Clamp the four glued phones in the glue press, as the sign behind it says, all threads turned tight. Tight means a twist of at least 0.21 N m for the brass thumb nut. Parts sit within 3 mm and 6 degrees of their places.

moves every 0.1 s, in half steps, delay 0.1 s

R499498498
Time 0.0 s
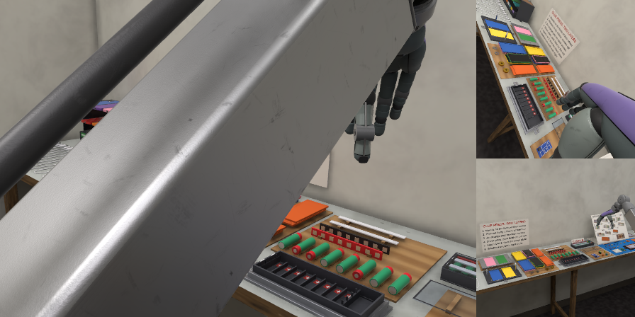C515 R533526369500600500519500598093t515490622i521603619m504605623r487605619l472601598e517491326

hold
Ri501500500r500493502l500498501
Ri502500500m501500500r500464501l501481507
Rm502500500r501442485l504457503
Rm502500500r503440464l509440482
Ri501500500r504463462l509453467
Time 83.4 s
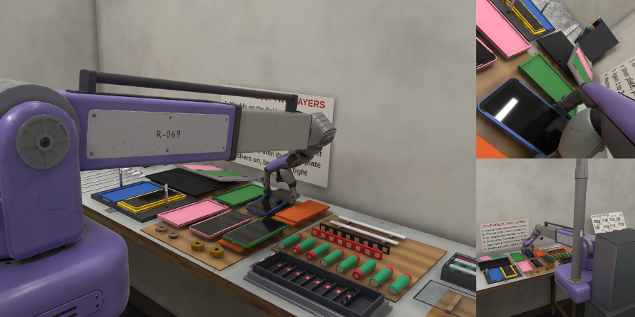C515 R528601527507599509427499568067t515505622i524587623m507587623r492529569l484530560e531547487

R499494498
hold
Rr499500497l500501499
hold
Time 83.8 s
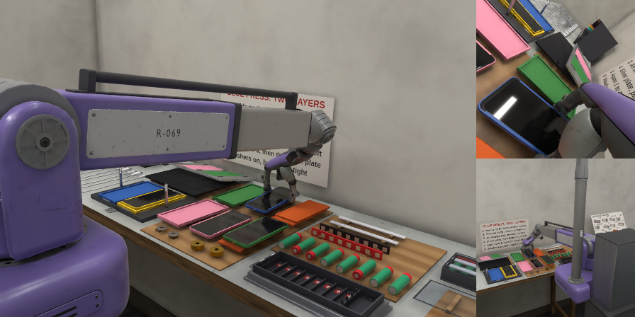C515 R528600527507599509427499568067t515506623i524587623m506587623r492528566l484530558e531547487

R498474496
R495430498
R472412502
R438428509
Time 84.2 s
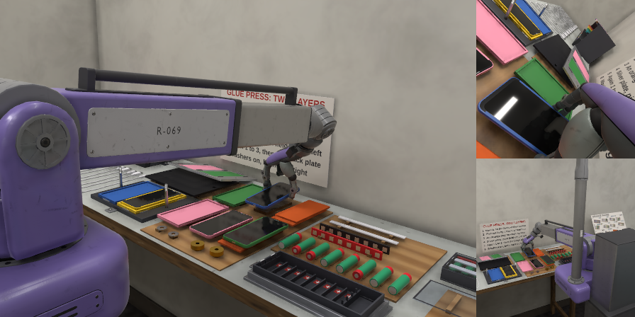C515 R528595527508599509426499568067t515506623i524587623m506587623r492528565l483531556e531542486

R407456514
R391478517
R386488520
R385494518499500503500
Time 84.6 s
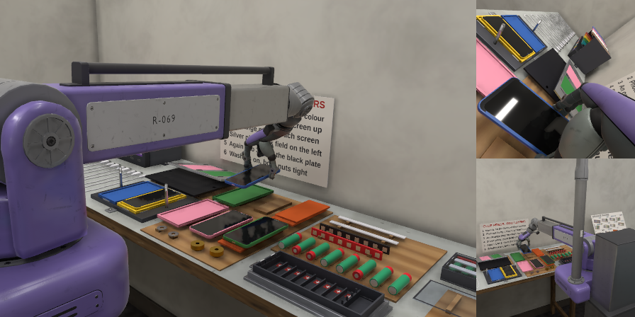C515 R511585530508599509427499568067t515506623i524587623m506587623r492528565l483531556e516533488

R387494517
R387492517
R385492518
R385492518
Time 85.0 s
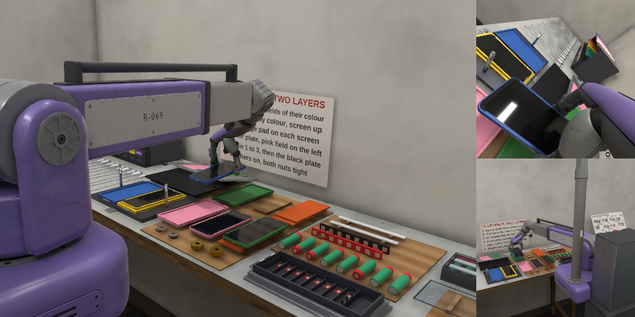C515 R489584534507599509427499568067t515506623i524587623m506587623r492528565l483531556e496532491

R387492517499498503500
R387492517
R387492517
R387492517
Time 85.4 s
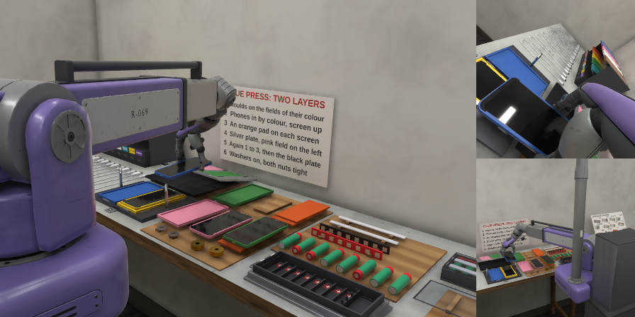C515 R465583538507599508426500567067t515506623i524587623m506587623r492528565l483531556e477532494

R387494517
R388494519
R401510515
R425540510498500501500
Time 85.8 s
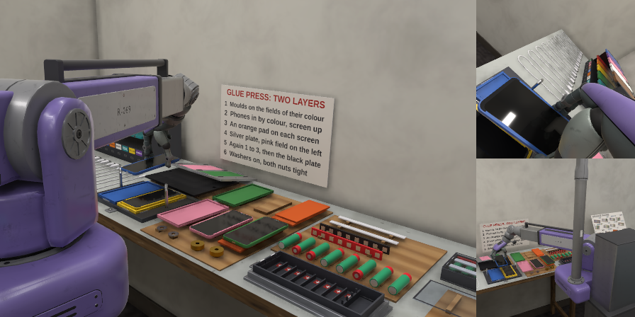C515 R442582542507599508426499567067t515506623i524587623m506587623r492528565l483531556e457531497

R454568506
R481584502
R496570500
R501536497
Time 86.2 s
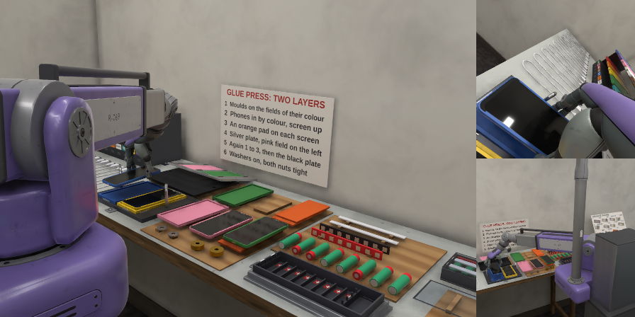C515 R431594544507600507426500568067t515506623i524587623m506587623r492528565l483531556e448541499

hold
hold
hold
R501504497501500502500
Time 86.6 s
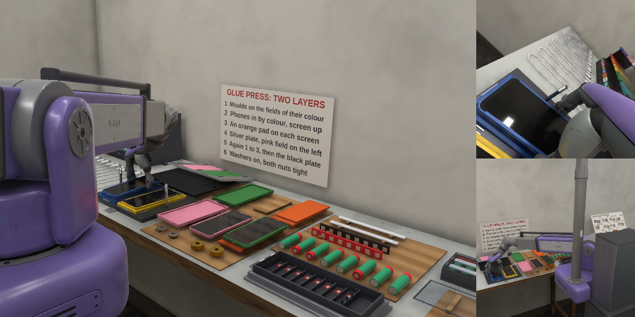C515 R431599544506600507426500567067t515506623i524587623m506587623r492528565l483531556e448545499

R500508496
R500506496
R499500498
hold
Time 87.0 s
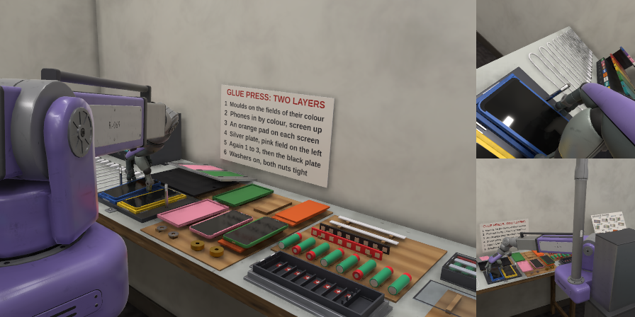C515 R431601544506600507426499567067t515506623i524587623m506587623r492528565l483531556e449547499

hold
R501498497
hold
hold
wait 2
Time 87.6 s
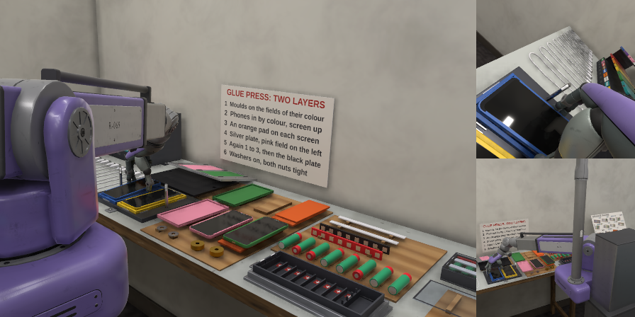C515 R431601544506600507426499567067t515505623i523587623m506587623r492528565l483531556e449547499

R501498497t500515499i499494501m500493500
Rt499500500i499500500m501500500r500499500
Rt500499500i500501500m500501500r500500501
Rr500501500
Rt501500500i501501500m500501500r500500499
Rt500499500i500501500m500501500r500500499
Rt500495500i500505499m500505500r499500500
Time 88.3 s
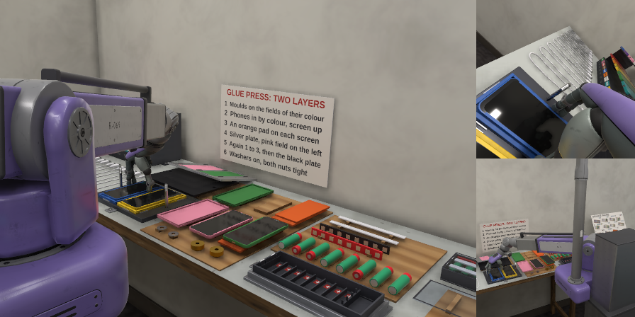C515 R431601544505600507426499567070t515504623i524589623m506589623r492528565l483531556e449547499

Ri500506499m500506500r500501505l500500502
Rt500497499r500501506l499500508
Rr500503509l500499509
R502486499t500499499r500502508l499501510
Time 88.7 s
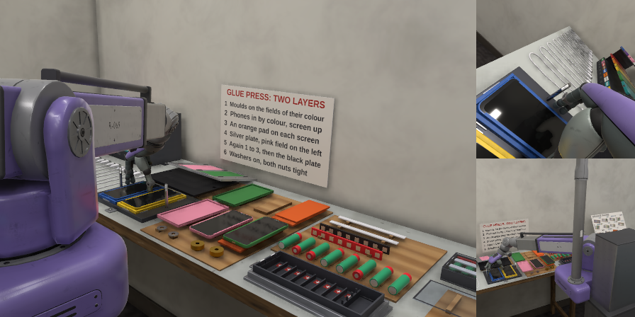C515 R431601544505600507426499567080t515500622i524595622m506594623r492529570l483531561e449547499

R502464499r500501503
R501458497r500501503l500502504
R501472497l500501502
Rl500501502
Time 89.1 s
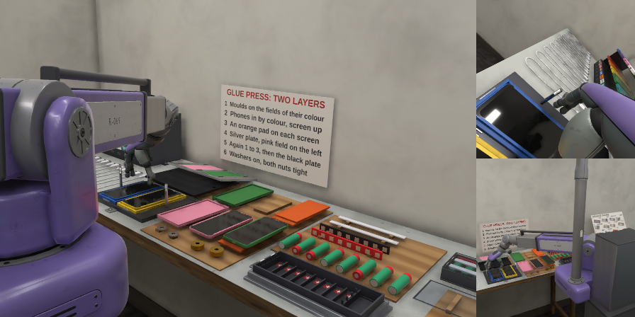C515 R431595544505600507426499567080t515500622i524595622m506595623r492531577l482532569e449543499

hold
hold
R536492488t500502501i500498501m500499500
R576486478t500503501i500499500m501500500
R602488473t500508501i500497501m500496500r500500499l501500500
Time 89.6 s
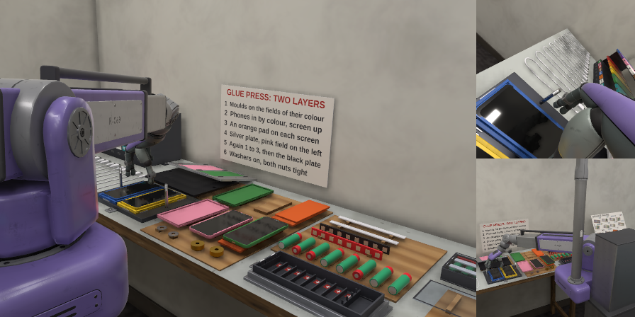C515 R433595543506600507426499567080t515500622i524595622m506595623r492531578l482532570e451542498

R606494471t500500499i500499500m500499500l500500501
R607500470t500501500i500497501m500497500
R607500470t500508500i500495501m500495500r500500498l500500499
R608502472t500499500i500499500m500499500r499500500l501500500
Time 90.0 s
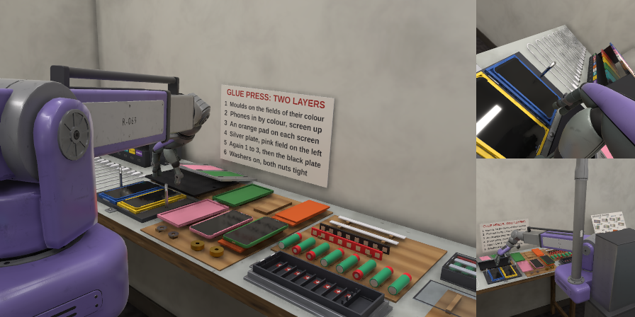C515 R454594538505600508426499567074t515503622i524592622m506592623r492531578l482532570e468541494

R607502470t500500499i500499500m500499500
R607500470t500496500i500502500m500502500r500500501
R607500470498500501500i500501500
R606500471t500499500
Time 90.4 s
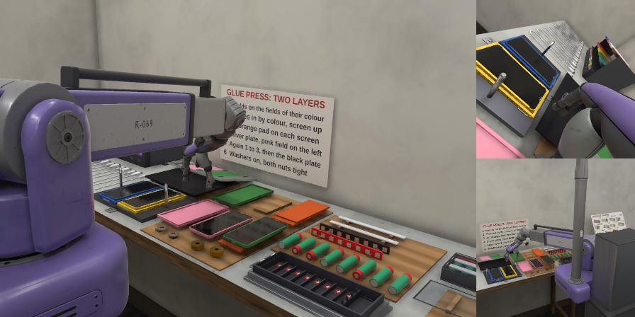C515 R476594532505600508426498567070t515505622i524590623m506590623r491531578l482532570e486541489

R607502470
R607500470
R607500470
R607500470
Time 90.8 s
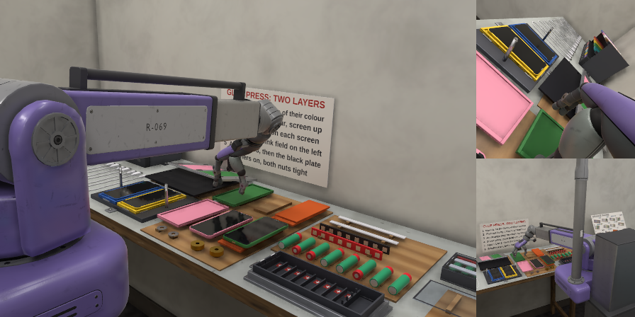C515 R497595526504600507426498567072t515504622i524591623m506591623r492531578l482532570e505542485

R607502470
R606502471
R607500470
R607500470
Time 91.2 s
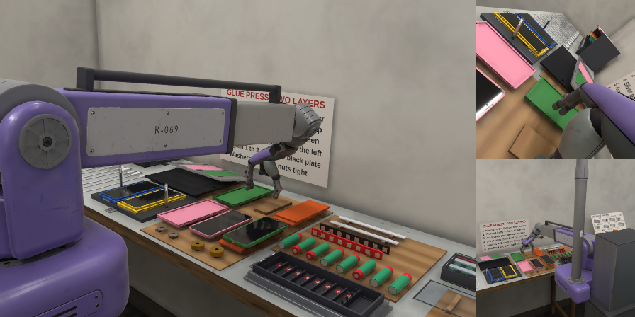C515 R519596521504600507426498567072t515504622i524591623m506591623r492531578l482532570e524543482

R606502471
R594516474498500501500
R578528477
R546522485
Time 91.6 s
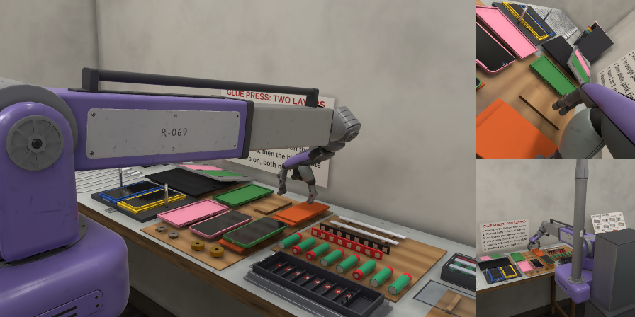C515 R540597515504600507426498567072t515504622i524591623m506591623r492531578l482532570e543544478

R516508492
hold
hold
hold
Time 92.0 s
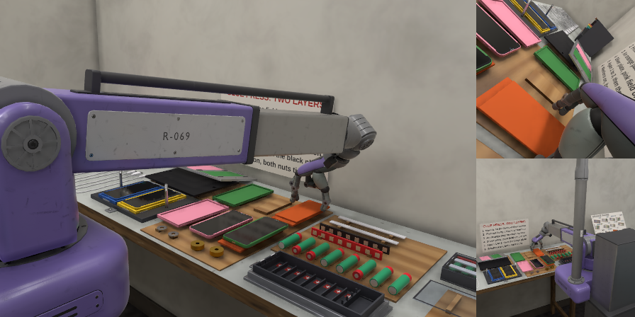C515 R546600514504600506426498567072t515504622i524591623m506591623r492531578l482532570e549547477

hold
hold
R497496499
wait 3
R501500497499504498500
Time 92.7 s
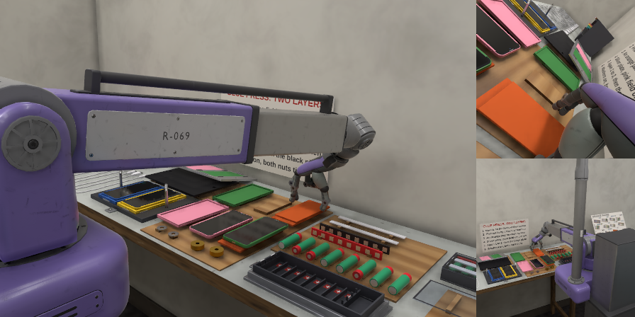C515 R546600514504600506426499567072t515504622i524591623m506591623r492531578l482532570e549547478

R502504495
R502510495
R501514497502502499500
R499512498
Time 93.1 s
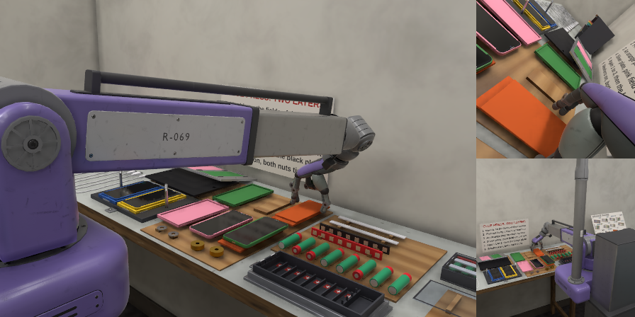C515 R546602513505600506427499569072t515504622i524591623m506591623r492531578l482532570e548548477

R499504498
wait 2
Rt500503500i500496500m500497500
Rt500505500i500495500m500495500
Ri500494500
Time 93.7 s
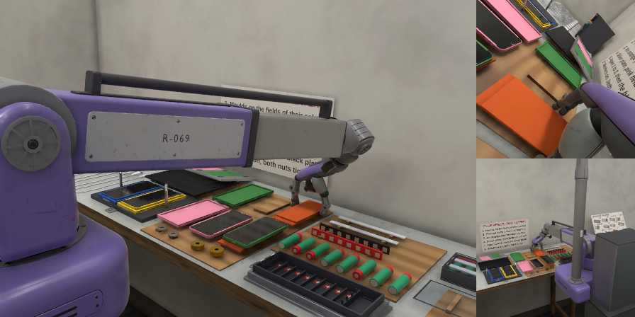C515 R546603513505600506428499569071t515505622i524590623m506591623r492531578l482532570e548549477

Rt500503500i500493500m500495500
Rt500498500i500497500m500495500
Rm500495500
Rt500504500i500496500m500500499r500500499
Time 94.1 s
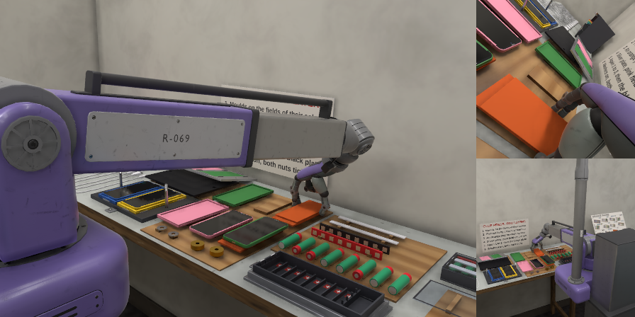C515 R546603513505600506428499569064t515506622i524585623m506585623r492531578l482532570e548549477

Rt500511500i500494501m500499500r500499496l501500498
Rt500514499i499493500m500497499l502499496
Rt500512499m500495499r500499496
Ri499491500m500494499r500499496l502499496
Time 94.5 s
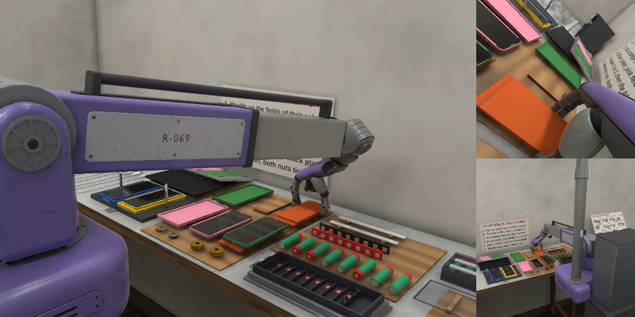C515 R546603513505600506428499569062t515508622i524584623m506585623r492531576l482532568e548549477

Rt501511499r500499496l501499496
R499490498r500499496l501499496
R499478498r500499496l501499496
R499474498r500499496l501500497
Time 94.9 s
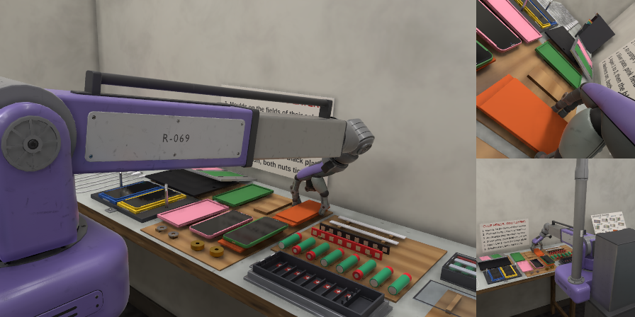C515 R546603513505600506428499569062t515508622i524584623m506585623r492530572l483530563e548549477

R501482497r500499496
Rr500499496l500501498
hold
R499498498r500500496l500501499
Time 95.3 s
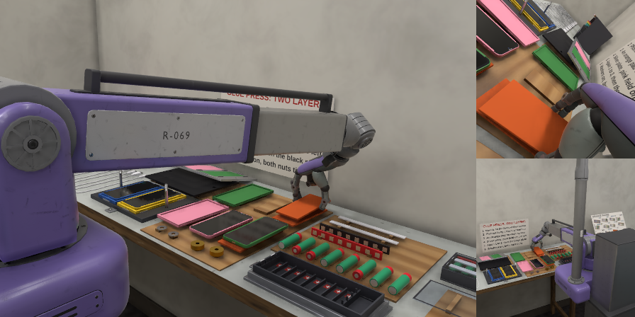C515 R546599513505600506428499569062t515508622i524584623m506585623r492528568l484530559e548546477

R493496499
R462480509
R429466518498500501500
R401466524r499501497l501500500
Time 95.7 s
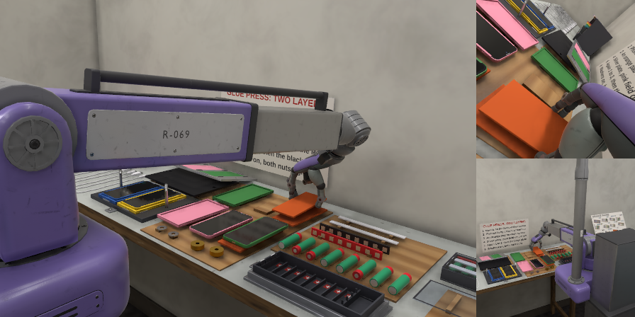C515 R542597515505600506428499569062t515508622i524584623m506585623r492528565l483531557e546545477

R391474526499500503500
R387480528
R387482528499500503500
R385482527
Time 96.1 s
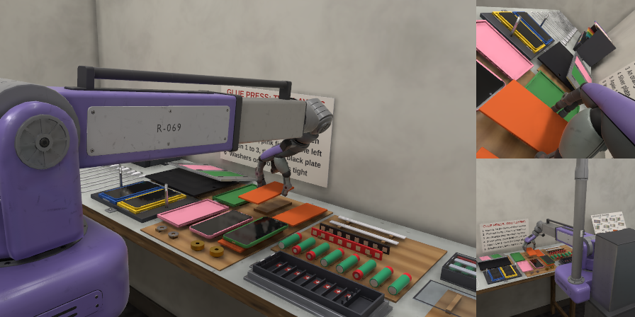C515 R520593520504600505428500569062t515508622i524584623m506585623r492529564l483531556e527540481

R387480528499498503500
R389480527
R389480527499500503500
R386482526
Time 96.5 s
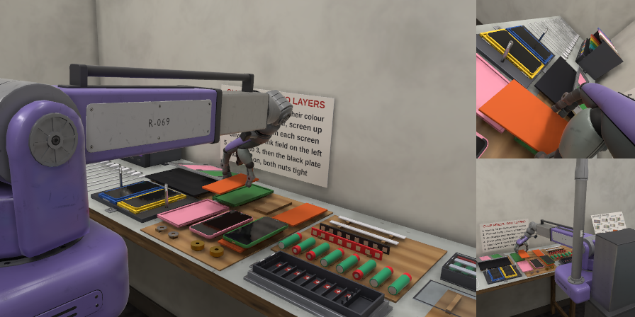C515 R497589526503600504427500569062t515508622i524584623m506585623r492529564l483531556e508537486

R386482526499500503500
R389482527
R389480527499500503500
R389480527
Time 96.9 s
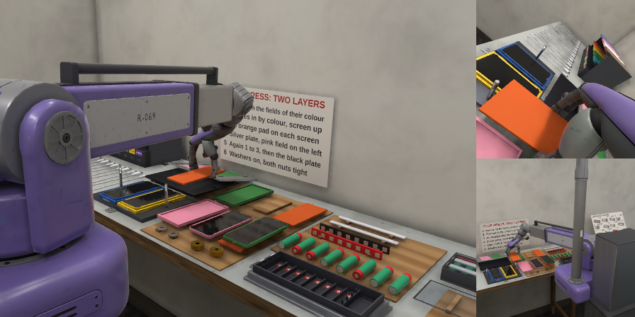C515 R474586532502600502428500569062t515508622i524584623m506585623r492529564l483531556e488534491

R387480528499500503500
R387480528
R387482528
R389486527499500503500
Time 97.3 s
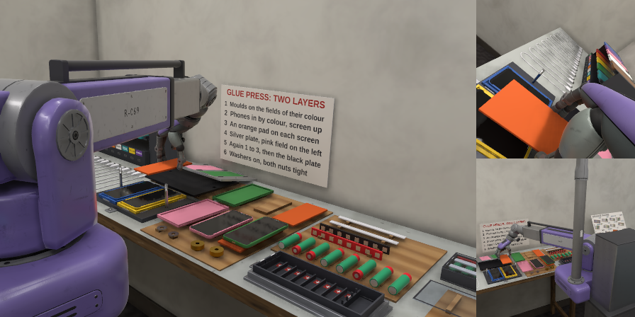C515 R451582538502600501428500569062t515508622i524584623m506585623r492529564l483531556e469531496

R393496525
R420526517
R451562509
R482584504
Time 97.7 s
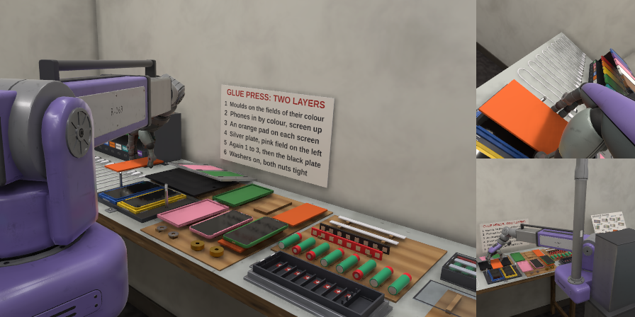C515 R432585543501600500428500569062t515508622i524584623m506585623r492529564l483531556e452532501

R496586500
R501556497
R501522497
hold
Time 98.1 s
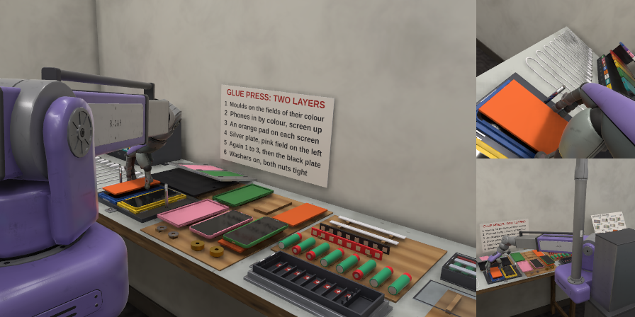C515 R431600544501600501428500569062t515508622i524584623m506585623r492529564l483531556e450545502

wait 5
R504498498
hold
hold
hold
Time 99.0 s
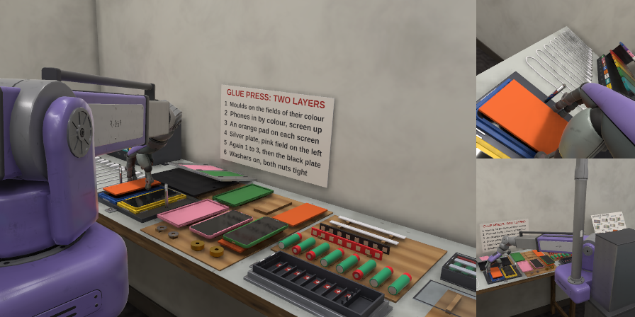C515 R431600544501600501428500569062t515508622i524584623m506585623r492529564l483531556e451546502

R499500498
R499504498502498499500
hold
R501500497
hold
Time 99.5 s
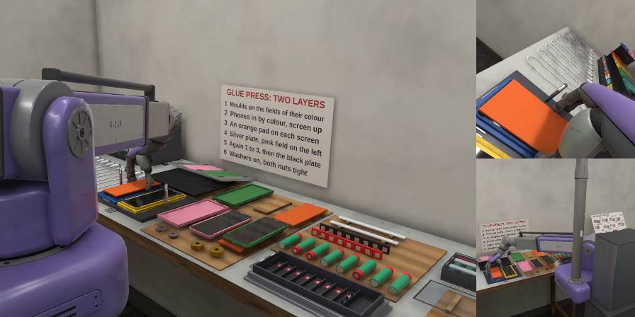C515 R431600544501600502427500568062t515508622i524584623m506585623r492529564l483531556e450546502

hold
Rt501506500i500496500m500497500r500500499l500500501
Rt500501500i500501500m500501500r500501500l500501500
Rt500499500r499500500l501500500
Rm500501500r500500499l501500500
Rt500499500i500501500r500500499
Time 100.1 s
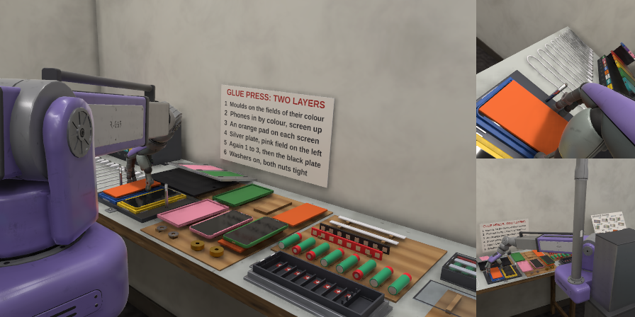C515 R431600544501600502427500568065t515507623i524586623m507586623r492529565l483531556e451546502

Rt500499500m500501500
Rt500495500i500505500m500505500r500500501l500500501
Rt500496500i500505500r500500503l500499505
Rt500498499r499501510l500500510
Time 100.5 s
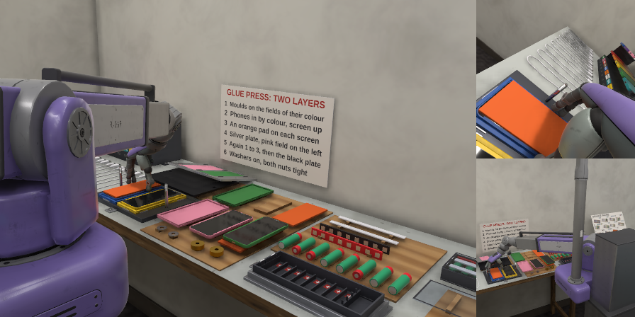C515 R431600544501600502427500568071t515503623i524589623m507589623r492529565l483531557e451546502

Rl500500506
R501486497t500501500r499501506l500500506
R501464497r500501503l500502506
R501458497r500501503l500502506
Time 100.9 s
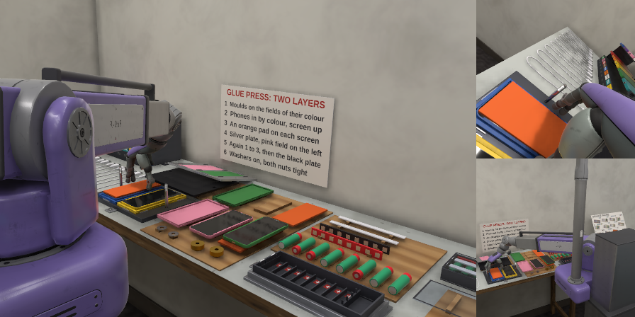C515 R431599544501600502427500568074t515503622i524592622m507591623r491530575l482530565e451546502

R501472497
Rr500501501
hold
hold
R537492485t500501500i500499500
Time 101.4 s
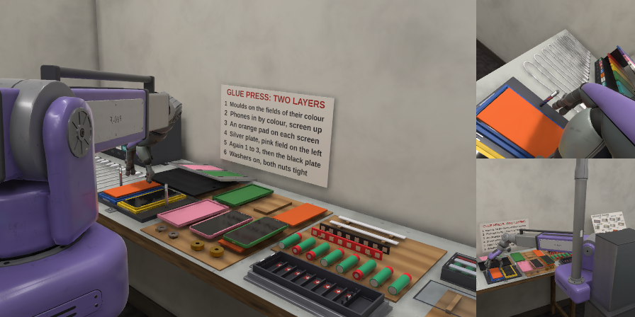C515 R431594543501600502427500568074t515503622i524592622m507591623r491532578l482532570e451541501

R577488471
R603490461
R608498457
R610504456
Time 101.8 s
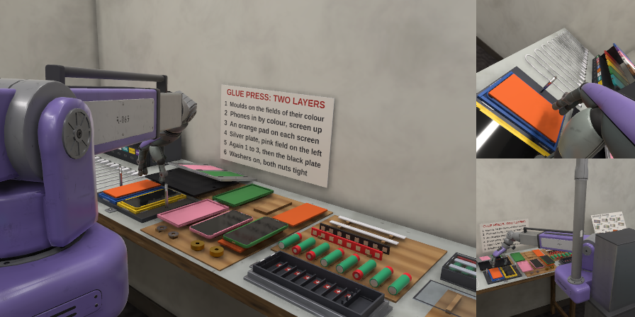C515 R444593539501600502427499569072t515504622i524591622m507591623r491532578l482532570e461540497

R610504458
R609504458
R609504458498500501500
R610504458
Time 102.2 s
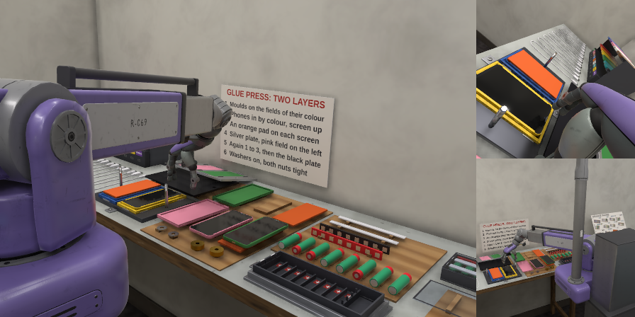C515 R465594531500600502427499568072t515504622i524591622m507591623r491532578l482532570e479541490

R610504458
R608504457
R608504457
R609502458500498500500
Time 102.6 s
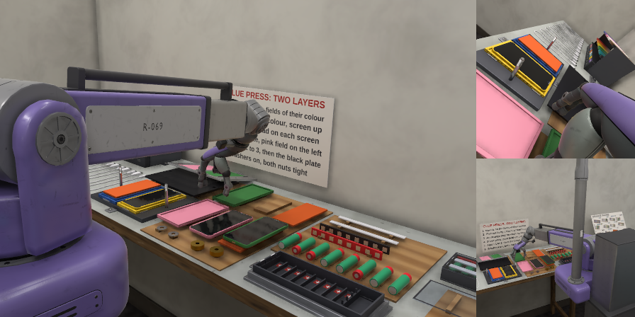C515 R487595523500600502427499568072t515504622i524591622m507591623r491532578l482532570e498542484

R609502458
R610504458
R608504457
R608504457
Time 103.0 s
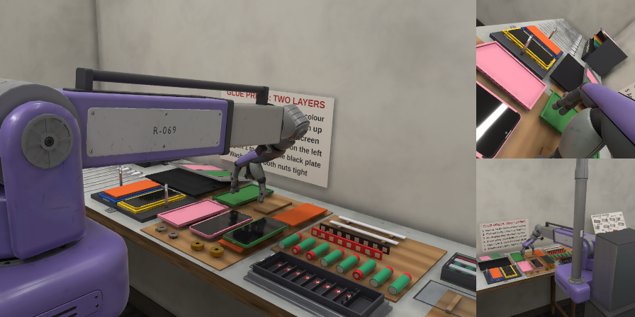C515 R509596514499600502426498568072t515504622i524591622m507591623r491532578l482532570e517543478

R606506457
R597518462
R581530469498500501500
R548524480
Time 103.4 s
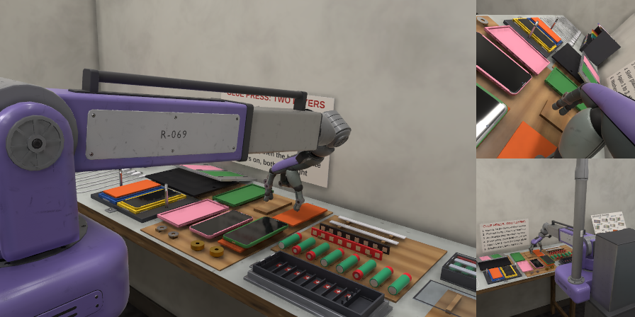C515 R530598506499600502426498568072t515504622i524591622m507591623r491532578l482532570e536545472

hold
hold
hold
hold
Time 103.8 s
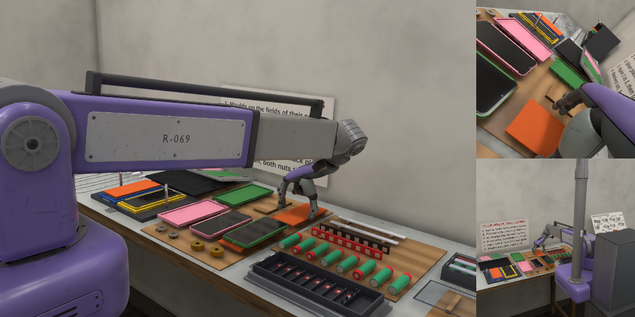C515 R537602504499600501426498568072t515504622i524591622m507591623r491532578l482532570e542548470

hold
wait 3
R501500497499502498500
R502504495501504497500
R502512495502504499500
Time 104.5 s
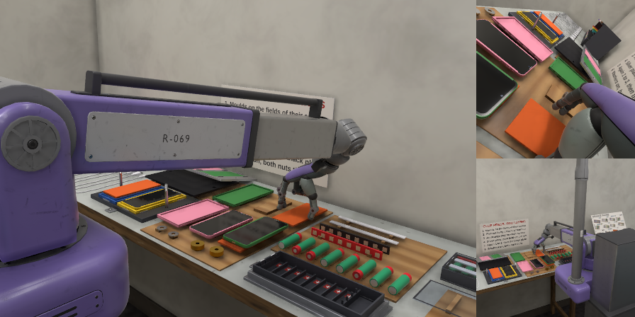C515 R537602504500600501427499568072t515504622i524591622m507591623r491532578l482532570e542548470

R502516495
R501512497
hold
hold
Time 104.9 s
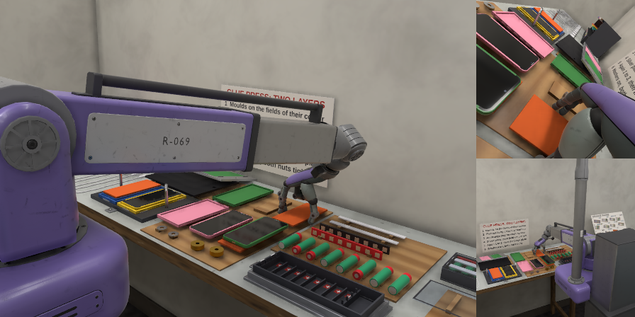C515 R537605503500600501428499569072t515504622i524591622m507591623r491532578l482532570e542551469

hold
Rt500503500i500493501m500496500
Rt500505500i500491501m500495500
Ri500493500m500495500
Rt500499500i500502500m500495500
Rm500495500
